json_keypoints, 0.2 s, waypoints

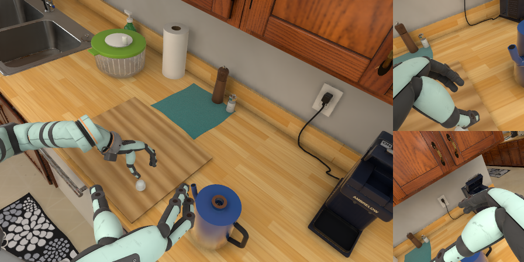R 343 -83 522, 44 84 -31, 88 -47 -3, 81, tips 13 -10 103, 18 89 104, 3 90 105. L 471 202 147, 17 -45 -88, -95 -31 -3, 43, tips 13 -12 104, 18 -67 105, 3 -67 105. Base. Camera 276 -252 813, 43 55 -71, 85 -52 11
{"right": {"points": [290.1, -183.9, 559.0, 298.2, -59.1, 523.2, 387.0, -106.3, 520.1], "thumb": [12.6, -10.3, 103.3], "index": [17.8, 89.0, 104.3], "middle": [3.4, 89.6, 105.3]}, "left": {"points": [450.9, 256.1, 252.5, 441.6, 192.3, 146.6, 501.1, 211.7, 148.2], "thumb": [12.5, -11.7, 104.2], "index": [18.0, -66.7, 105.1], "middle": [3.2, -67.0, 104.9]}, "base": [0.0, 0.0, 0.000]}

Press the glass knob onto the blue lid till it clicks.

{"right": {"points": [290.4, -183.7, 558.8, 298.7, -58.9, 523.0, 387.4, -106.3, 519.9]}, "left": {"points": [433.5, 281.1, 211.9, 429.4, 210.4, 110.0, 487.5, 234.0, 110.6], "thumb": [12.6, -11.6, 104.2], "index": [18.1, -66.7, 105.1], "middle": [3.2, -67.0, 105.0]}, "base": [0.0, -0.1, 0.000]}
